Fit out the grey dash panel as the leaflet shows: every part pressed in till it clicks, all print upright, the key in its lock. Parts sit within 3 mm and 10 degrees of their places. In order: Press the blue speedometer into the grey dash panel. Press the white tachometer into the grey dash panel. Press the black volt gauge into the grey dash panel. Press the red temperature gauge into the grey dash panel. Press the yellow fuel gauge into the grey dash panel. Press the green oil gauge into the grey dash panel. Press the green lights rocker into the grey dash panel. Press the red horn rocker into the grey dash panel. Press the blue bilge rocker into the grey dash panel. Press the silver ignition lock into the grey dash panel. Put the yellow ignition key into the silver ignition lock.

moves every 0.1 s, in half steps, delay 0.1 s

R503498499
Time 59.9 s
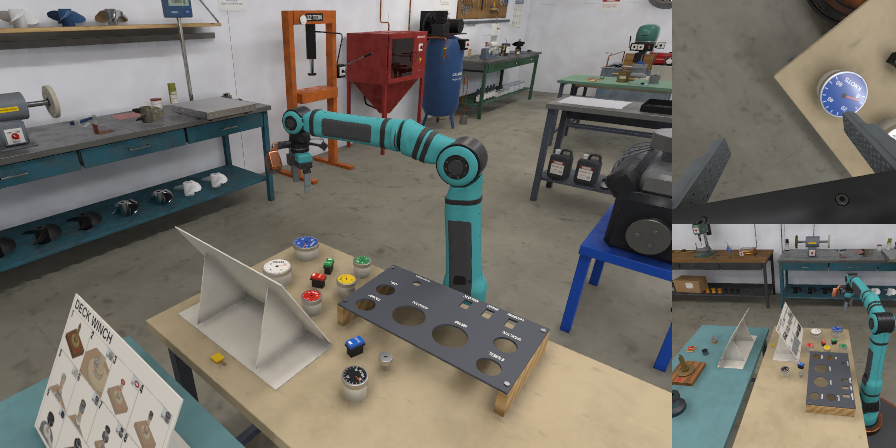C527 R467640598500600500540500408110

R505494493
R510490487499500502500
R519480471498500505500
R530470456496500509500
R542458436495500511500
R552446416493500515500
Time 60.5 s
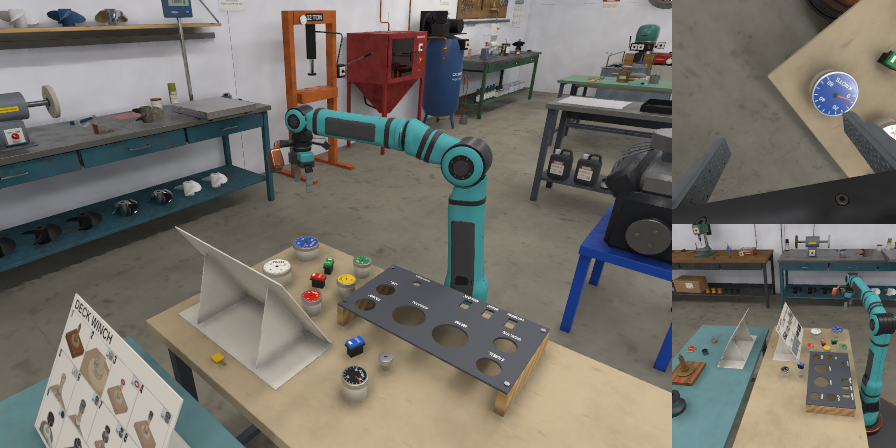C527 R469638594498600499540500408110

R557440403494500517500
R562436399493500519500
R563436397492500519500
R563434398490500518500
R564434396490500517500
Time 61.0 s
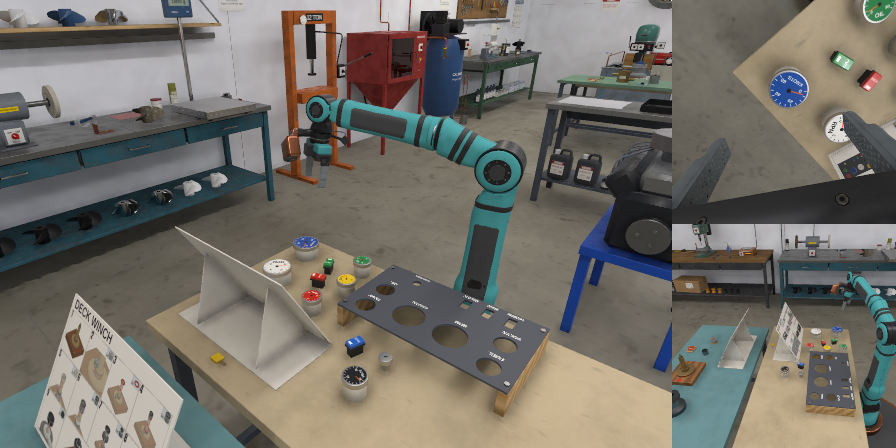C527 R481625573485599494540501408110

R564434398491500518500
R563434396491500518500
R563436398491500518500
R563436398490500518500
R563434398492500519500
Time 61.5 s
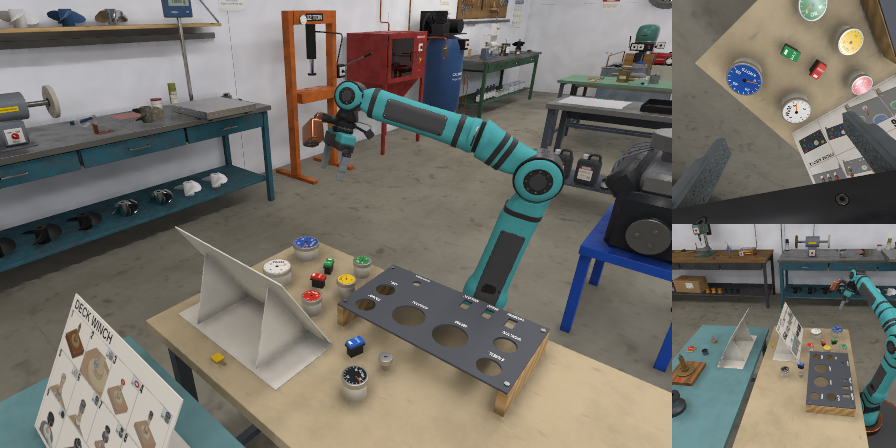C527 R495611550472595488540501408110

R563434398491500518500
R564434397491498518500
R562434399491498518500
R563432399490500518500
R561434402491500516500
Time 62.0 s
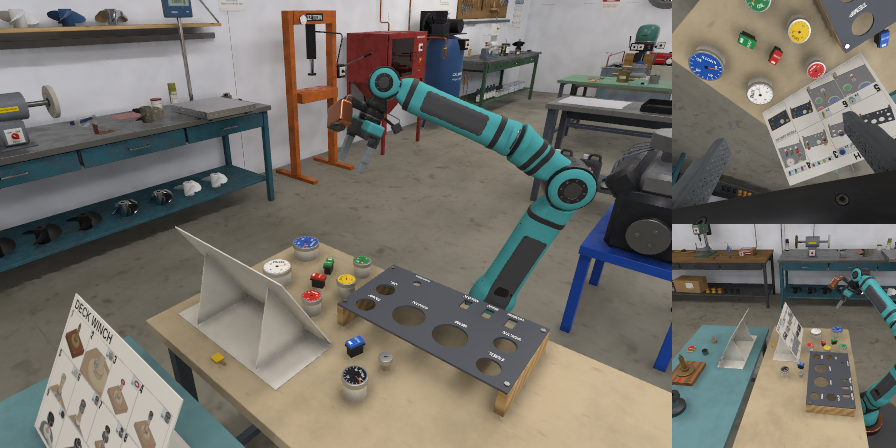C527 R509597527459590483540501408110

R560436406491500516500
R554442411491498516500
R548448422492498514500
R542452430493498513500
R538456436493500513500
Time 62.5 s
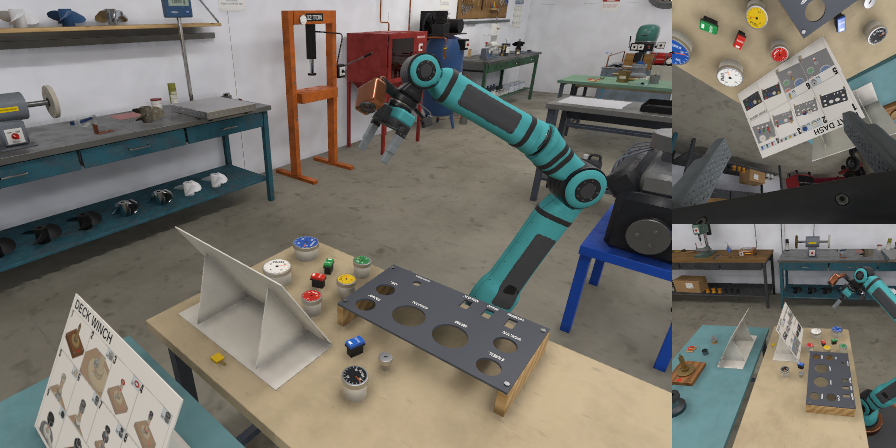C527 R522583506448583478540501408110

R536460439494500511500
R530464445493500510500
R523472458496498507500
R515480469496498504500
hold
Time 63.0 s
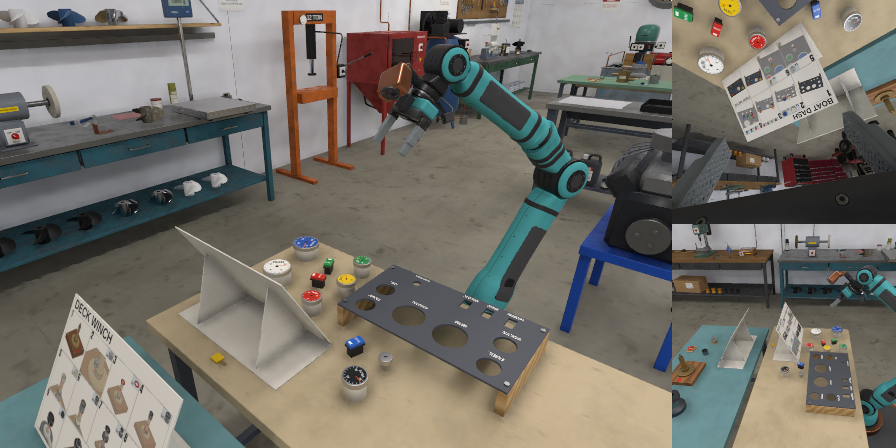C527 R529575494442577475540501408110

R503494492499500501500
hold
hold
hold
E497502
